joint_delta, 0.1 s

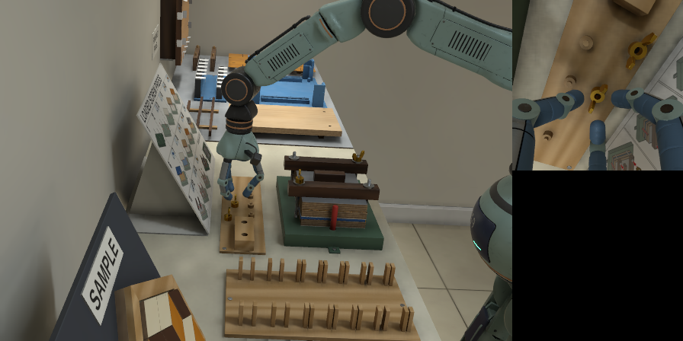R joints 9 61 65 1 49 -13, 629 -101 38, 0 0 -100, 100 6 0, 33, tips 0 -25 146, 21 13 146, -21 12 146. Torso joints 321. Base. Camera 471 1237 671, 8 -92 -40, -99 -11 7

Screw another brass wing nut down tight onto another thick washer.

R499522492500484501501t500501500i500500500m500500500 B500500500
